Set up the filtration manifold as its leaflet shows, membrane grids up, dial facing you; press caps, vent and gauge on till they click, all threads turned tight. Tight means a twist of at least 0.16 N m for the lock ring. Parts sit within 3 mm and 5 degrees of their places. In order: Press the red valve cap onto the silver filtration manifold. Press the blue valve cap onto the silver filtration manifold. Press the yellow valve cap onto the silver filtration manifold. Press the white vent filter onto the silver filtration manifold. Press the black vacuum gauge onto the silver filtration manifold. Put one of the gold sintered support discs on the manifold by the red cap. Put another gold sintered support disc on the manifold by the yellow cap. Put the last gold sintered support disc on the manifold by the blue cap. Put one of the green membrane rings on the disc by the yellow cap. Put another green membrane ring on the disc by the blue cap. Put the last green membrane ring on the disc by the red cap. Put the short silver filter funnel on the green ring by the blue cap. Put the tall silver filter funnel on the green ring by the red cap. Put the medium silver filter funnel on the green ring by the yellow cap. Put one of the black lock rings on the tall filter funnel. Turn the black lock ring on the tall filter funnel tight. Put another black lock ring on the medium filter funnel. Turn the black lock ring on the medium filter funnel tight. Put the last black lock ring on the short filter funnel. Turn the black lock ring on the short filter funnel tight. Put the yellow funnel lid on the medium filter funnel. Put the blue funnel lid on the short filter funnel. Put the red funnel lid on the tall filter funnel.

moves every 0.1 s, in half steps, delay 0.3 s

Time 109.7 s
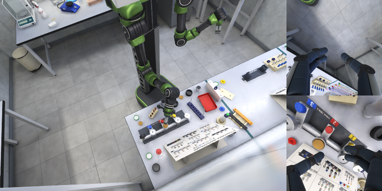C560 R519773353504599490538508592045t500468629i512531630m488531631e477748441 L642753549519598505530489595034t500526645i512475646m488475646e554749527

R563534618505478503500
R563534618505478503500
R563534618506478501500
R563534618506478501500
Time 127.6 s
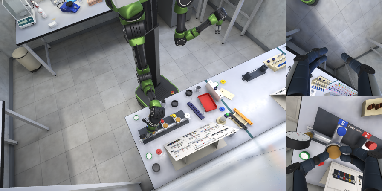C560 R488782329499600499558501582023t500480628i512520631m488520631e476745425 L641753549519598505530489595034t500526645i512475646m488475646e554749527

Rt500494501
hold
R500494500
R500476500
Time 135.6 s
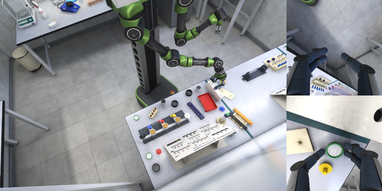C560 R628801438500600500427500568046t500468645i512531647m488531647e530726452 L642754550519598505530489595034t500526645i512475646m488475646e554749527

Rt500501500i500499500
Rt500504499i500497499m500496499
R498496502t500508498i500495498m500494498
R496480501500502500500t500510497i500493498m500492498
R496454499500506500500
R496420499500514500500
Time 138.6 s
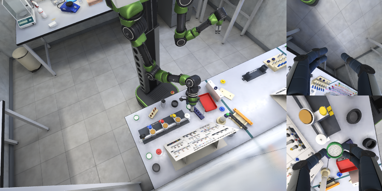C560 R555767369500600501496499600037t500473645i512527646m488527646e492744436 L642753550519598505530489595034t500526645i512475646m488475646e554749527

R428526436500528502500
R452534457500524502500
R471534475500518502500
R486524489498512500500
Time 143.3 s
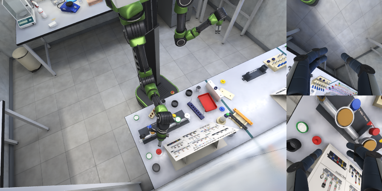C560 R502777314500600501529499596062t500459645i512539646m488539647e482739412 L641753549519598505530489595034t500526645i512475646m488475646e554749527

R418554415498506500500
R433556430498506500500
R450556448
R468550469498504500500
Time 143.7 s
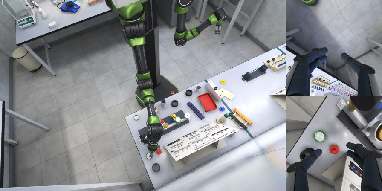C560 R487785299500600501532499595062t500459645i512539646m488539647e478733401 L641753549519598505530489595034t500526645i512475646m488475646e554749527

R483540484
R491524494
hold
hold
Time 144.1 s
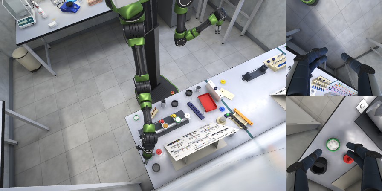C560 R480794290500600501534499594062t500459645i512539646m488539647e476726392 L641753549519598505530489595034t500526645i512475646m488475646e554749527

hold
hold
R499512504t500505500i500495500m500495500
R499524504498500502500
R499528504t500505500i500495500m500495500
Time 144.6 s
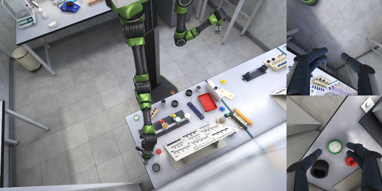C560 R479796290500600501534499594062t500459645i512539646m488539647e475725391 L641753549519598505530489595034t500526645i512475646m488475646e554749527

R500522502t500505500i500495500m500495500
R500514502t500505500i500495500m500495500
Rt500505500i500495500m500495500
Rt500505500i500495500m500495500
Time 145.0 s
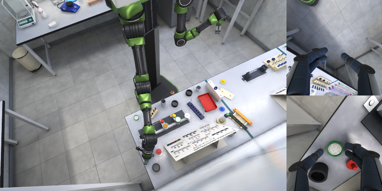C560 R479800290500600500534500594053t500464645i512534647m488535647e476725390 L641753549519598505530489595034t500526645i512475646m488475646e554749527

Rt500505500i500495500m500495500
Rt500505500i500495500m500495500
Rt500505500i500495500m500495500
Rt500499500i500499500m500495500
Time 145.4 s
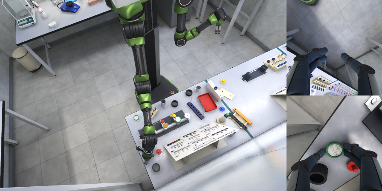C560 R479801290500600500534500594043t500470645i512529647m488531647e476724390 L641753550519598505530489595034t500526645i512475646m488475646e554749527

R498502502t500501500i500498500m500499500
R498498502t500505499i500496499m500497499
R499482504500502500500t500510498i500494499m500495499
R500458510500504500500t500510497i500493498m500494498
R504428528500508500500i500492498m500493498
R510406549500512500500
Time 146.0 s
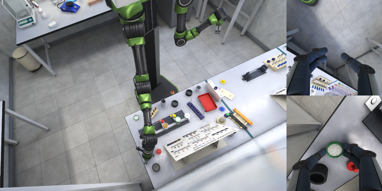C560 R479801290500600500534500594039t500472646i512528647m488528647e476724390 L641753549519598505530489595034t500526645i512475646m488475646e554749527

R515396575500516500500t500508498
R521394594500516500500m500493499
R524400609500518500500
R526408618502518500500
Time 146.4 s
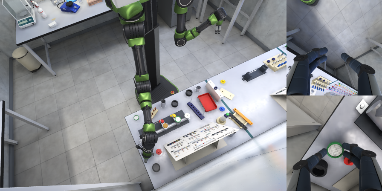C560 R479793292500600500537500593037t500474645i512528646m488528646e476728395 L641753549519598505530489595034t500526645i512475646m488475646e554749527

R527420620502518500500
R527436620502518500500
R524464607502518500500
R518492590502516500500
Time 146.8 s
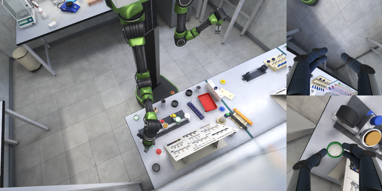C560 R483777307500600499546501589037t500474645i512528646m488528646e476737408 L641753549519598505530489595034t500526645i512475646m488475646e554749527

R512516560502514500500
R507526534502512500500
R503522517
R501514506
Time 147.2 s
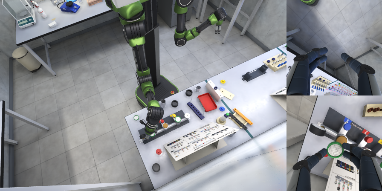C560 R487770324499600499554501584037t500474645i512528646m488528646e477742419 L641753549519598505530489595034t500526645i512475646m488475646e554749527

hold
hold
hold
hold
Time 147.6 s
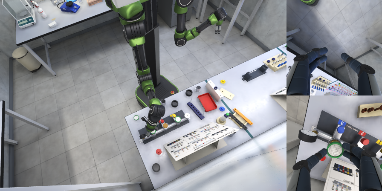C560 R488773329499600500558501581037t500474645i512528646m488528646e477744423 L641753549519598505530489595034t500526645i512475646m488475646e554749527

R498510502500500498500
R498520502502500498500
R495526503
R498524502
R498518502
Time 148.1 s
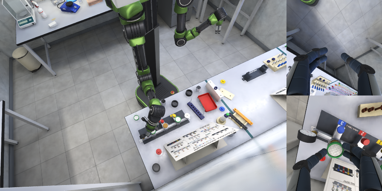C560 R488774328499600500558500581037t500474645i512528646m488528646e477744422 L641753549519598505530489595034t500526645i512475646m488475646e554749527

R500512502
R500506502
hold
hold
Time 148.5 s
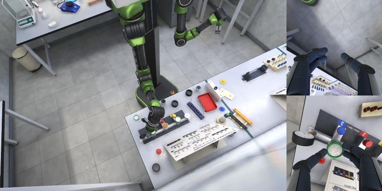C560 R487778329500600501558499581037t500474645i512528646m488528646e476744423 L641753549519598505530489595034t500526645i512475646m488475646e554749527

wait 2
Rt500504499i500496499m500496499
R498498502t500501500i500500501m500500501
Rt500498500i500502500m500502500
Rt500497500i500503500m500503500
Rt500496500i500504500m500504500
Rt500492500i500506500m500506500
hold
Rm500503500
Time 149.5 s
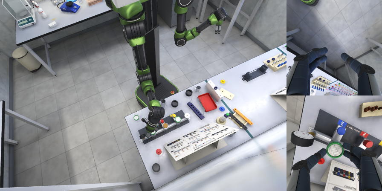C560 R487778329500600501558499581041t500472645i512530647m488530647e476744423 L641753549519598505530489595034t500526645i512475646m488475646e554749527

R500494502t500496500i500503500m500503500
R500478502t500495500i500505500m500504500
R497458505500502500500i500504500m500504500
R484446517498508500500
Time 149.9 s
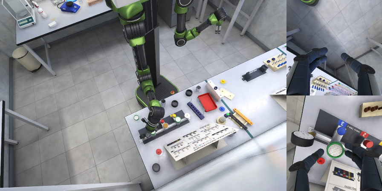C560 R487778329500600501558499581053t500464645i512535647m488535647e476744423 L641753549519598505530489595034t500526645i512475646m488475646e554749527

R466450536500516500500
R442474561500522500500
R423502582500526500500
R412532596500530500500
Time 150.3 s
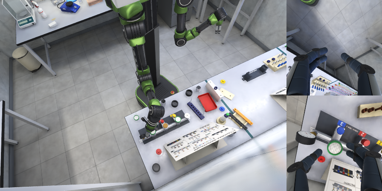C560 R487774329500600501559499581061t500460645i512539647m488539647e477744423 L641753549519598505530489595034t500526645i512475646m488475646e554749527

R409550599500530500500
R409560599500532500500
R410564597500532500500
R414568594500530500500
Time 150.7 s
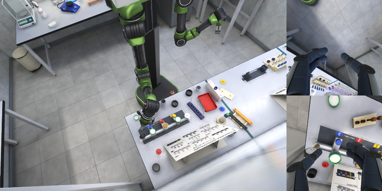C560 R477772340500600500569500573062t500460645i512539647m488539647e473746432 L641753549519598505530489595034t500526645i512475646m488475646e554749527

R420570587500530502500
R434570572500530502500
R449568555500530502500
R468558536500526500500
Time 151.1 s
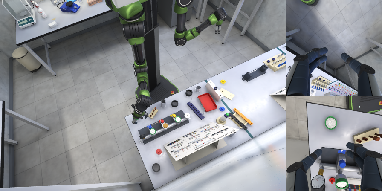C560 R463782354501600500580499560062t500460645i512539647m488539647e469749448 L641753549519598505530489595034t500526645i512475646m488475646e554749527

R481546522500520500500
R490528510500514500500
hold
hold
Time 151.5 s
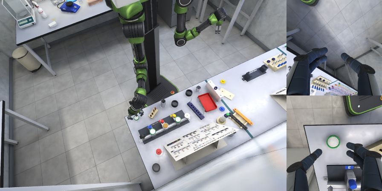C560 R455792364500600500588500547062t500460645i512539647m488539647e469749458 L641753550519598505530489595034t500526645i512475646m488475646e554749527

hold
hold
R498514500t500504500i500496500m500496500
R496526499t500505500i500495500m500495500
